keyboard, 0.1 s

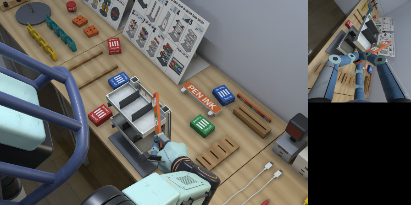R 1 916 572, -38 50 78, 69 -41 59, 3, tips 0 -9 144, 5 1 145, -13 7 146. Base. Camera 2062, -1 79 62, 100 1 0

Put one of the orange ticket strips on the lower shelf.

> a26 f4 s3 i2 q4 l1 x2
